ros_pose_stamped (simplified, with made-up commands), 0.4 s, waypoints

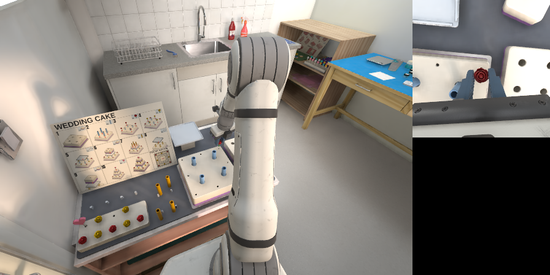R 556 -163 129, 20 4 -98, 20 -98 0, 24. Base. Camera 1 120 744, 68 -26 -69, -36 -93 0
pose: {position: {x: 0.5563, y: -0.1626, z: 0.1286}, orientation: {x: -0.989, y: -0.102, z: -0.104, w: 0.011}}
gripper: {position: 0.0237}
base: {forward: 0.0000, left: 0.0000, turn_left: 0.000}

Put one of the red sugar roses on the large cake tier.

pose: {position: {x: 0.5581, y: -0.1633, z: 0.1146}, orientation: {x: -0.986, y: -0.103, z: -0.133, w: 0.005}}
gripper: {position: 0.0217}
base: {forward: -0.0003, left: 0.0000, turn_left: 0.000}
